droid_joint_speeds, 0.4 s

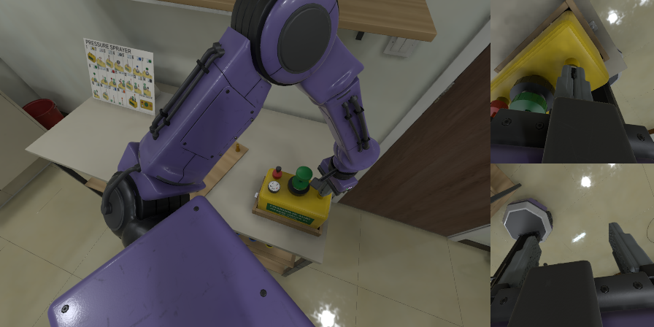R joints 153 6 -54 79 48 -96 -26, 416 -569 465, 0 0 -100, 0 -100 0, 94. L joints 137 -6 21 104 -8 -40 24, 470 94 181, 0 0 -100, -36 -93 0, 5. Torso joints 824. Base. Head 48 56. Camera 98 53 748, 37 42 -83, 74 -67 0

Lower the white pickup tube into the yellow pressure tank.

[0.00, 0.00, 0.00, 0.00, 0.00, 0.00, 0.00, 0.00, 0.01, 0.00, 0.01, 0.01, 0.01, -0.01, 0.00, 1.00, 0.000, 0.000, 0.000, 0.000, 0.00, 0.00]
